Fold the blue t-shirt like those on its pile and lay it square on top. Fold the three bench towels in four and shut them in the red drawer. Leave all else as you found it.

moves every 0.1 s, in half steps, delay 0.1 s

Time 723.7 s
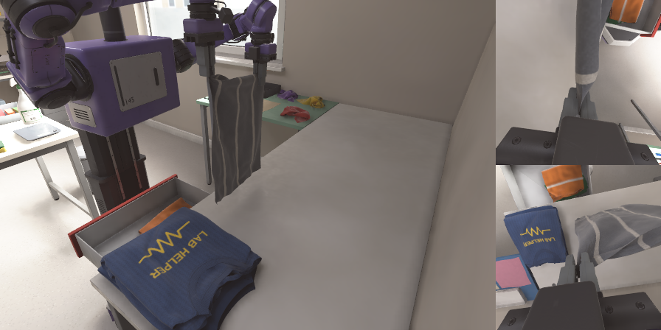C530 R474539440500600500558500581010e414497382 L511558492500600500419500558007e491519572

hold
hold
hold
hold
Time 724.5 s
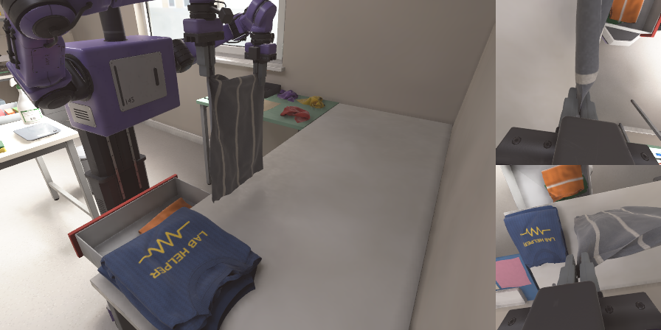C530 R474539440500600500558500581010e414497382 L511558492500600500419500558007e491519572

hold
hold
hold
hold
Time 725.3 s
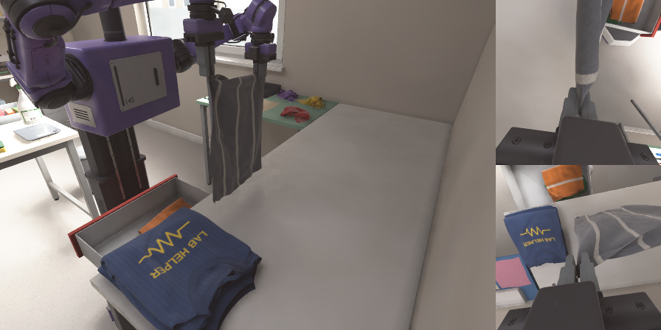C530 R474539440500600500558500581010e414497382 L511558492500600500419500558007e491519572

hold
hold
hold
hold
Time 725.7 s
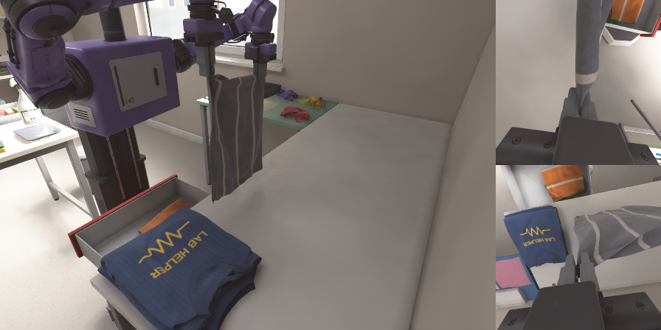C530 R474539440500600500558500581010e414497382 L511558492500600500419500558007e491519572

hold
hold
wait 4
R493500504 L494500506
R484500509 L486502512
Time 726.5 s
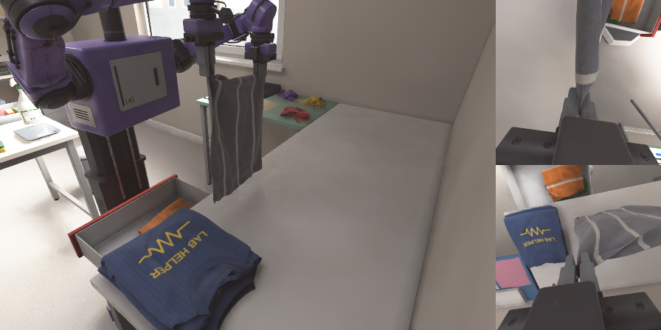C530 R474539440500600500558500581010e414497382 L511558492500600500419500558007e491519572

R474500514 L477502520e491514521
R465500519 L472504524e488516525
R465500519 L472508527e488520525
R468500516 L475512525
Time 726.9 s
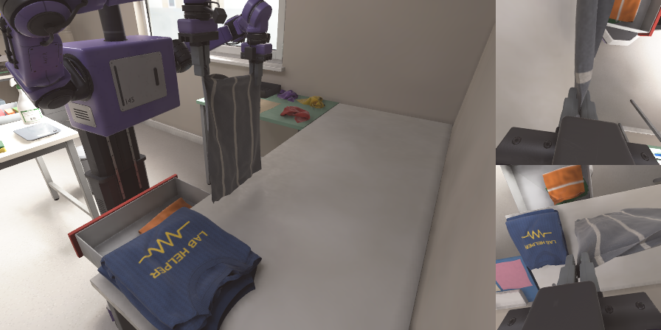C530 R469539443500600500558500581010e412496382 L507559496500600500419500558007e489521576

R476502511 L481514520
R485504506 L489516513
R496506500 L497518504
R507510492 L507520496
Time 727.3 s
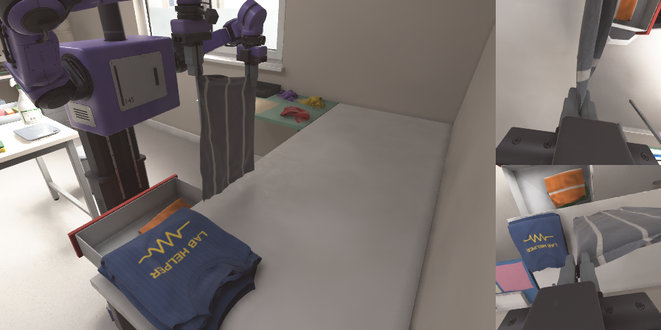C530 R465540445500600500558500581011e411495381 L504562499500600500419500558007e487524579

R522516481 L522524486
R535524472 L535528476
R545528466e522530490 L544530469
R552534462 L550532466
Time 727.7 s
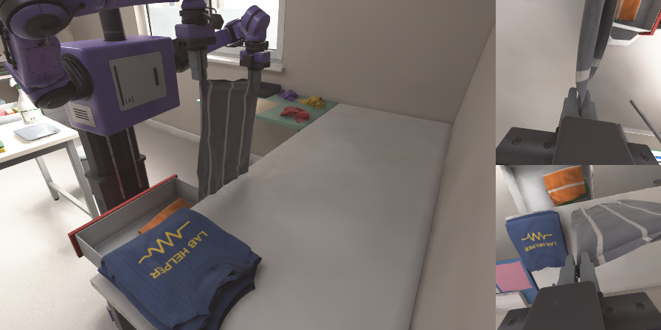C530 R470543441500600501558499581011e413499380 L509566495499600500419499558007e490524576

R551536460 L550534466
R549536461497500499500 L546536468
R548536462496500497500 L543536470
R549538464495500496500 L543538470
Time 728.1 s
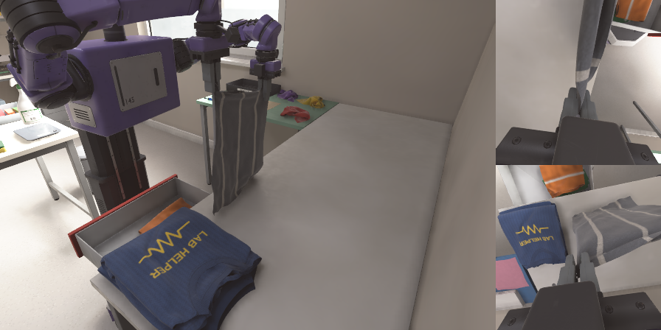C530 R480550434500600500558500581011e417504379 L517573490499600501419499558007e494524570

R550540463494500494500 L544540469
R551544460e520538491 L546542468
R551546460497500495500 L546544468
R549546461497500495500 L545544470e521520463
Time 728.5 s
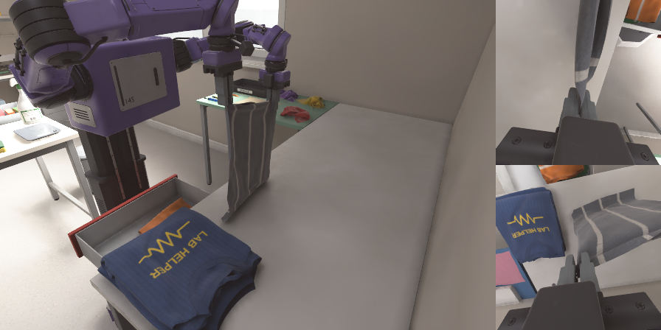C530 R488557428503600498558500581011e421510378 L525580484499600501419499558007e498525563

R549546464494500494500 L544546471
R547546465494500494500 L542546472
R547548465 L542548472
R546550463497500495500 L541548471
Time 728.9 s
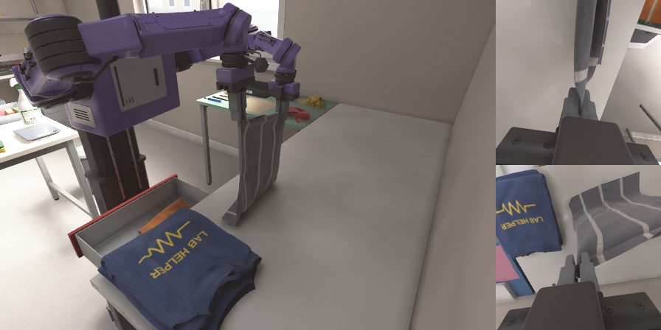C530 R497566422506600496558500581011e424516378 L532588479499600501419499558007e501528556

R546550463497500495500 L541550471
R546550463495500496500 L541550471
R547552465495500496500e521542505 L540552473
R545552466495500496500 L540552473e512528459
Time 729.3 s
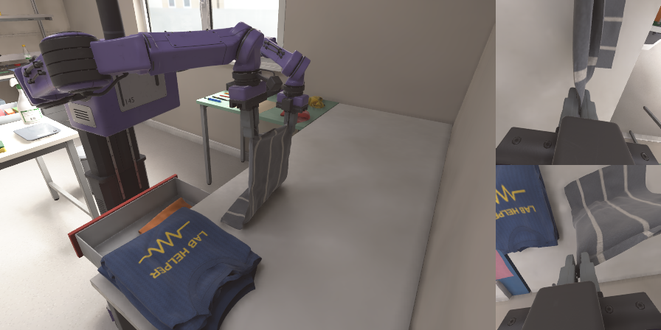C530 R505575416508600495558500581011e427522378 L539597474499600501419499558007e504532549

R545550466 L538552474e510530460
R543548467495500496500 L540550473e510532456
R542546465495500496500 L540546473
R541546466495500496500 L540544473
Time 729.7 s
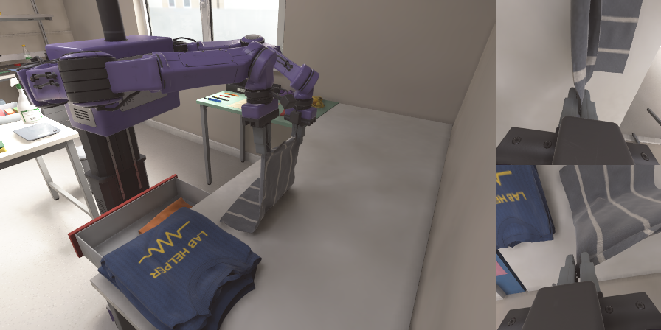C530 R513584410510599493558500581011e431529380 L546606469499600501419499558007e506537541

R541544466497500495500 L538542474
R540542469497502495500 L538542474
R536538471495500496500 L536538478
R531532474495500496500 L532532480
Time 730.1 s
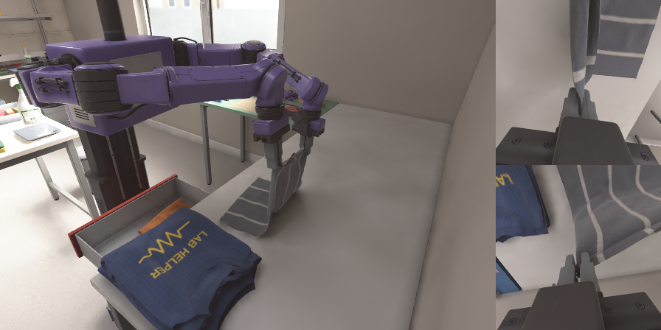C530 R521592405512599491558500581011e434534383 L553614464499600501419499558007e507541532

R523524480 L525524484
R516516484 L519516489
R509510491 L511510494
hold
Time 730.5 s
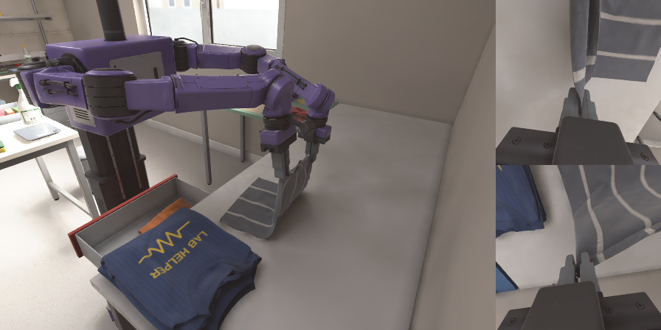C530 R524595403514599491558499581011e436536385 L556616462499600500419499558007e506543526

hold
hold
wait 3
Le501490497
Re500502500 Le500470491
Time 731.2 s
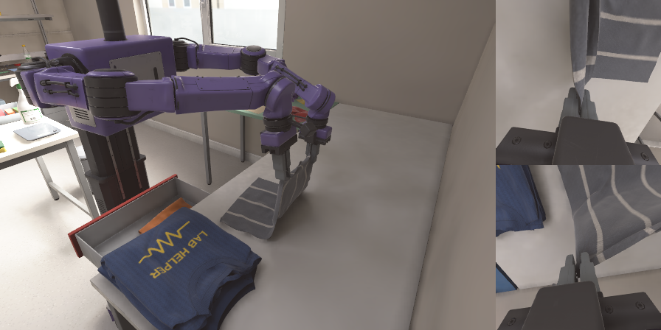C530 R524595403514599491558500581011e436536385 L556617461500600500419500558007e506543526

Le498456483
Le496450477
Le492446473
Le490448469
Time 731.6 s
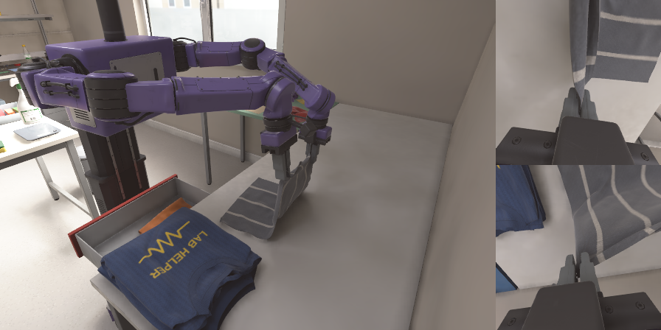C530 R524595403514599491558500581011e436536385 L556617461500600500419500558007e506535522

Le488452466
Le485456465
Le483460461
Le480462456
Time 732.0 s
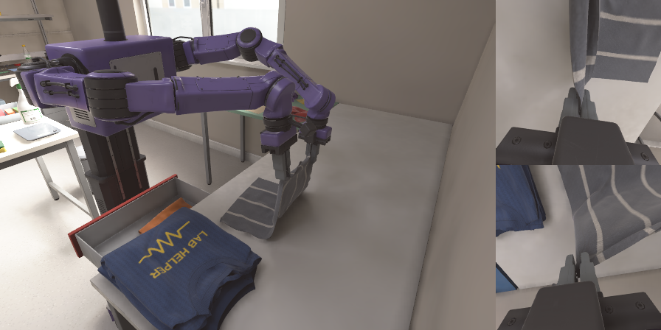C530 R524595403514599491558500581011e436536385 L556617461500600500419500558007e503527516

Le478466455
Le477470453
Le477476453
Le474480453
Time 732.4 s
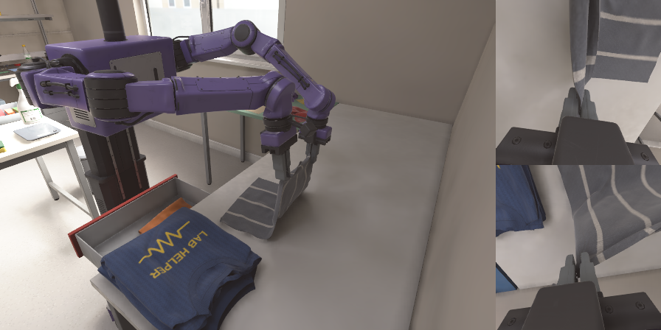C530 R524595403514599491558500581011e436536385 L556617461500600500419499558007e499522508

Le474484453
Le473490451
Le474492457
R494500501498496501500 L499500503497498495500
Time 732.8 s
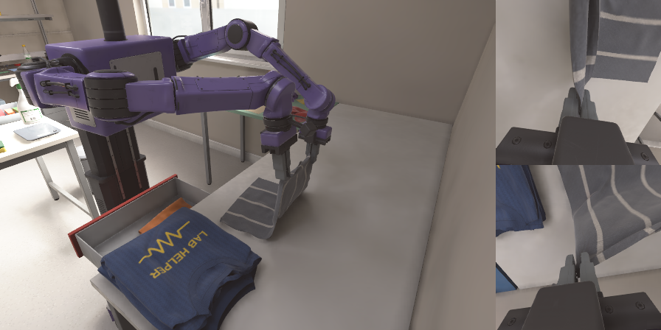C530 R524595403514599491558500581011e436537385 L556617461500600500419499558007e495520500

R489502506498488501500 L497504504495496491500
R482506510496480502500 L492508507492496486500
R476510515496474502500 L489512509488494482500
R471514518495468503500 L484514509485494476500
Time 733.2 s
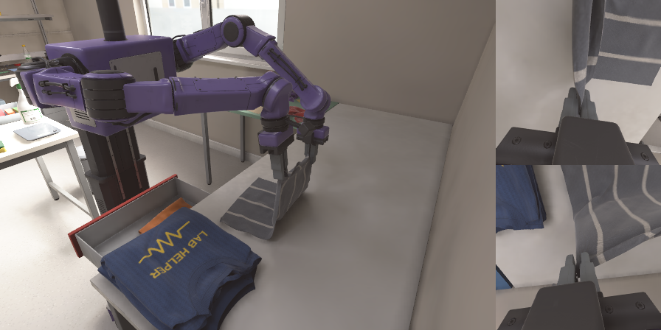C530 R522596404514599491549501587011e434536383 L555618462507600496417508556007e492515499

R467518523495462503500e479514475 L482516510483492473500
R465522524495460503500 L481518511483492473500
R464526526496460502500 L479520512483492473500
R463528525494462501500 L480522513484494475500
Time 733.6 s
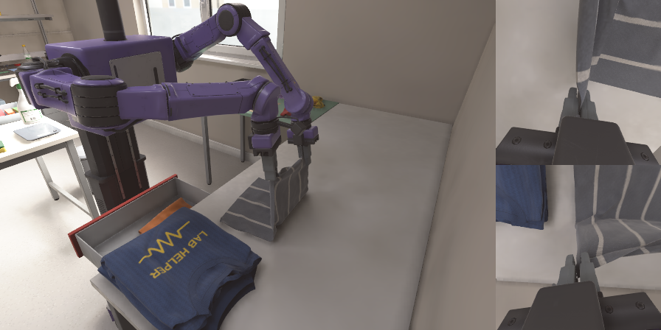C530 R516600408515599491528504596011e431539379 L552621464523596486418527550007e489507500

R462530526494464501500 L480524513485496476500
R460534527492466502500 L479526516486498478500
R457536526492466502500 L476528515487500477500
R457540526491466500500e484522484 L476530515487500477500e500502500
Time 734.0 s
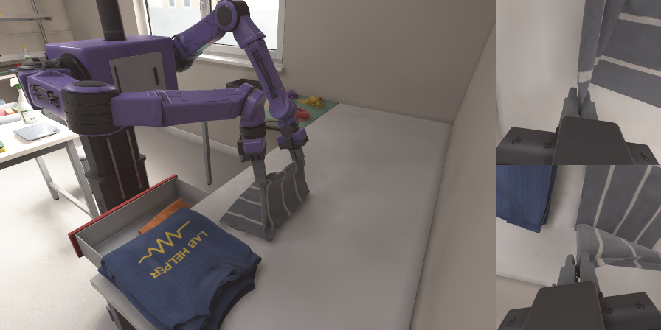C530 R509606413516598490506509599011e428541375 L548626467537590479422543546007e489506501

R457542526491464500500 L476530515487500477500e512512509
R457544526493466499500 L476532515486500478500e519518514
R459544525491464500500 L477532517487500477500
R461546524491466500500 L478530519487500477500
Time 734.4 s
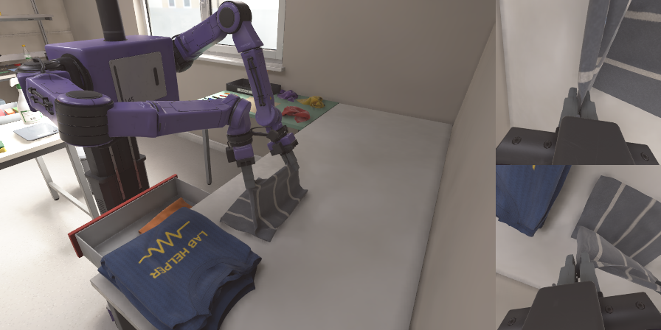C530 R501614417519598489484514598011e425545372 L544632469549582472429557542007e491508502

R461548524492466502500 L477528517487500477500
R462546523491468500500 L479526516487500480500
R463548520491468500500e490528494 L479526516487500480500
R468548520490470499500 L481524515487500480500
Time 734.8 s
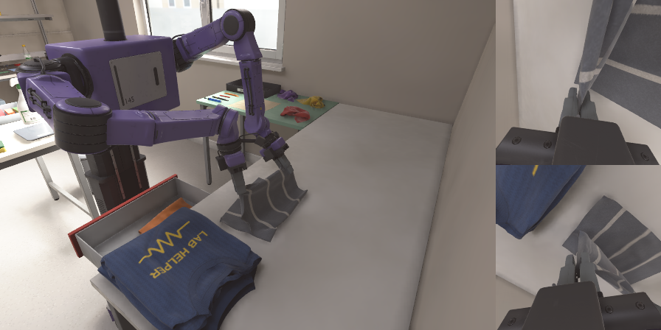C530 R494622421521597487464520591011e424548372 L540637472559573466437568537007e494514502

R469550519491472500500 L481522515488500479500
R469550519490472499500 L482520512488500479500e511550487
R471550518490472499500 L480520513488500479500e508550486
R474548514492474498500 L483520511488500482500
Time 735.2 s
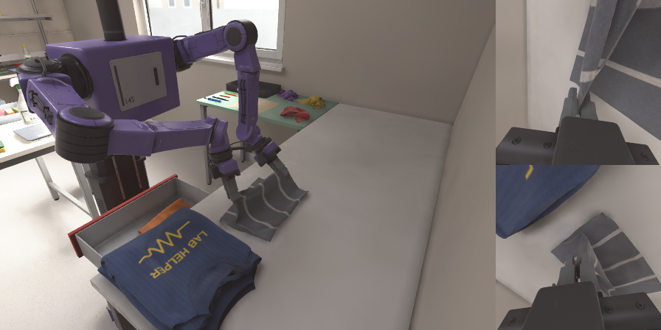C530 R489631425524596486449525582011e423553372 L537640475568562461447578532007e496522500

R478542514493478499500 L485516510489500483500
R484532509496484500500 L490510508493500488500
R489522509496488500500 L492508507495500491500
R493512504
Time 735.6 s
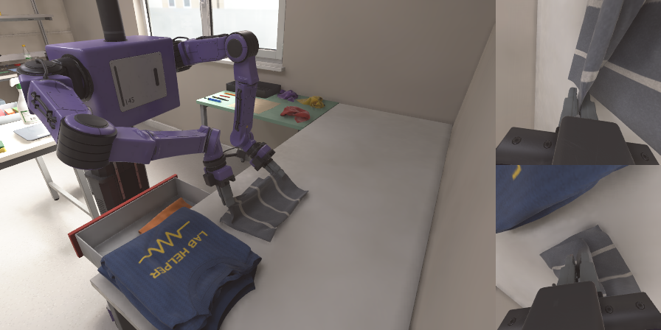C530 R486638427526595485440528575011e423556372 L534643476572554458453584528007e496529497

hold
hold
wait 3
R498504501 L498500501499500498500
R496510502500498500500e496512500 L496502502498500496500
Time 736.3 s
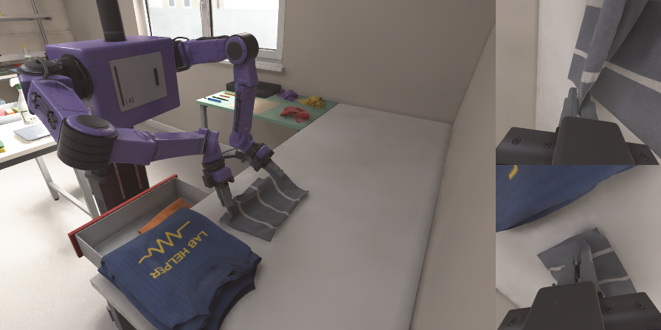C530 R485638427527595485439529574011e424556372 L534643476573553457454585527007e496530497

R491518505499496498500 L496506505497500495500
R489524504497494499500 L494508506497500495500
R485530506496494497500 L490510508496500493500
R483534507497494499500 L489510509496500493500
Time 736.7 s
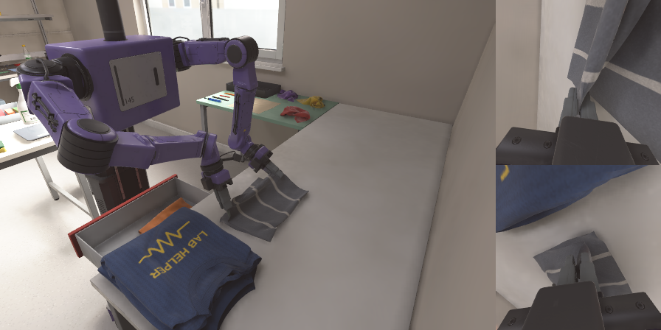C530 R484642428528595484437530572011e423558373 L533644477574550456457586526007e496533496

R481538511497494499500 L489512509495500491500
R481536511497492499500e496524505 L490512508495500491500
R482534510496492500500 L490510508496500493500
R485530506497494499500 L490510508496500493500
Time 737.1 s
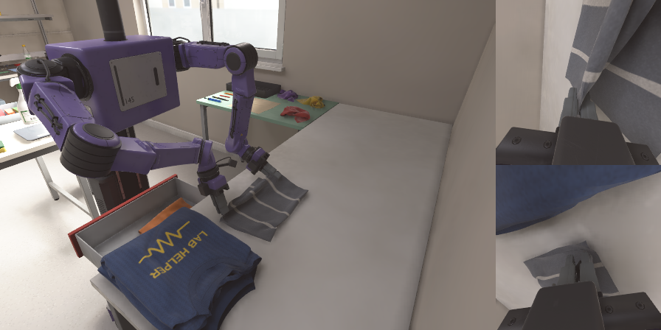C530 R480649429529594484434532568011e423562374 L531647479577545455461589523007e495538494

R489524504497496499500 L493506504
R492518502 L495506503498500496500
R495510503
R498504501500498500500
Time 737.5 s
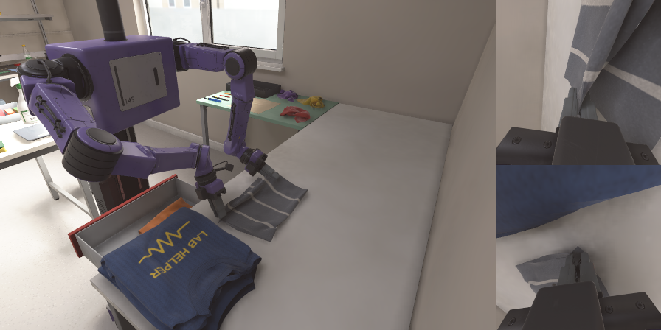C530 R479652430529594483433533567011e423564375 L530648479578543454463590522007e494541493

hold
hold
hold
L500496500500500500508
L502492499500500500521
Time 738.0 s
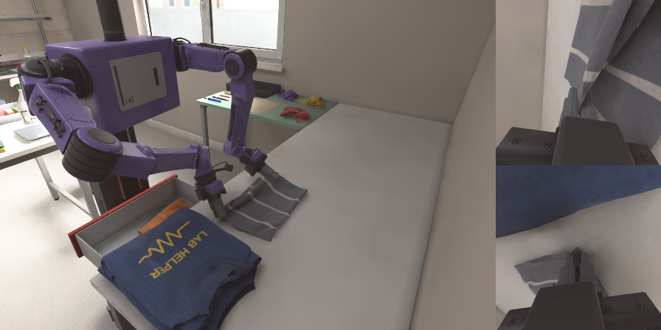C530 R479652430529594484432533566010e423564375 L530648479578543454463590522007e494541493

L504488498
L505488497
L504490498
L500496500
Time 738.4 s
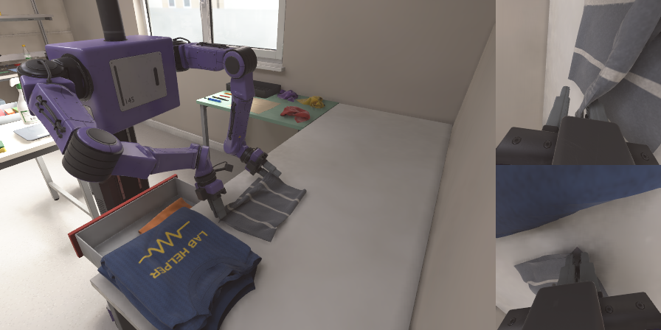C530 R479652430529594484432533566011e423564375 L531646479578543454463590522028e494539493

L491500505
L481500511
L473500517
L471500518
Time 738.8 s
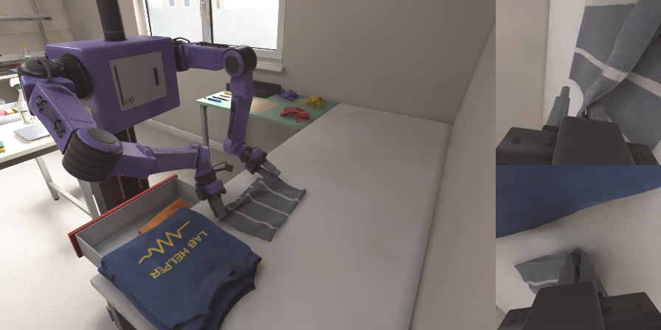C530 R479652430529594484432533566011e423564375 L529645480578543454463590522028e494539492

L471502518
L472502515e498508496
L470500516
L472500515
